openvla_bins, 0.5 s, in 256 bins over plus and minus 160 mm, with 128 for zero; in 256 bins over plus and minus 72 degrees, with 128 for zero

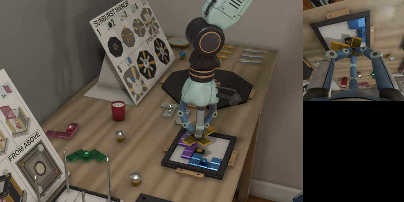R 116 75 1082, -1 88 48, -88 22 -43, 10, tips 0 -11 146, 11 6 147, -13 8 146. Base. Camera 671, 1 -88 -48

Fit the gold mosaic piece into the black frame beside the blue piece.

155 141 140 128 92 108 0 128 128 128 128 128 128 128 128 128 128 128 128
